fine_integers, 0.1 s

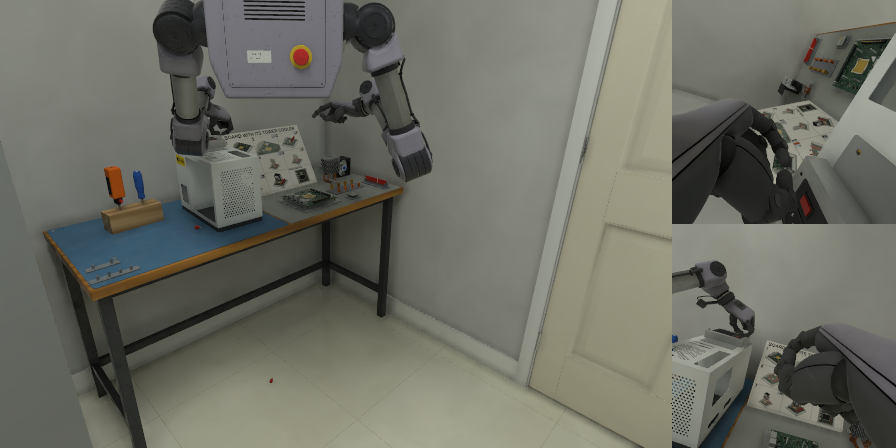R 418 -141 1110, 13 60 -79, 75 46 47, 0, tips 33 78 95, 26 110 121, 5 40 64, -11 38 58, -27 36 55. L 638 256 1048, 45 13 -88, -46 88 -10, 0, tips 15 -36 109, 21 -53 110, 5 -44 70, -11 -40 63, -27 -38 56. Base. Camera -1043 -34 1353, 92 -9 -38, -10 -100 1
41834,-14092,110983,-12413,-25495,-9387,0,3256,7816,9479,2644,10990,12118,500,4007,6382,-1126,3784,5842,-2682,3609,5471,63777,25591,104757,-6603,25738,156,0,1541,-3566,10865,2139,-5324,11048,500,-4357,7048,-1140,-4033,6261,-2717,-3791,5645,0,0,0

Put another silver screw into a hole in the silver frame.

41838,-14086,110987,-12415,-25497,-9380,0,3284,7823,9476,2600,10997,12114,500,4017,6398,-1109,3788,5833,-2662,3543,5535,63708,25657,104675,-6497,25534,374,0,1603,-3774,10741,2141,-5097,10884,500,-4357,7039,-1134,-4035,6252,-2712,-3792,5685,13,-19,0
